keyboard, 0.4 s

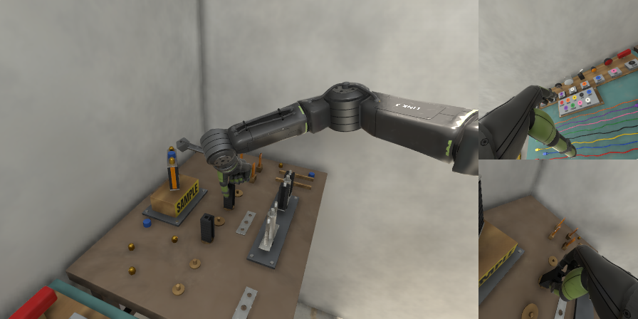R -13 483 625, 0 100 1, 37 -1 93, 9, tips 15 29 124, 17 62 125, 6 43 71, -10 40 63, -21 39 56. L -136 165 -165, 0 100 0, 99 0 -14, 96, tips 15 12 123, 21 -106 124, 4 -106 125, -13 -107 122, -28 -104 102. Base. Camera 547, 2 52 85, 100 -3 0

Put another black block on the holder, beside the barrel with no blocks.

R> d1 r29 q5 x9 thumb 0 2 -1 index -1 -1 0 middle 0 0 -4 ring 0 0 -4 little 0 0 -2
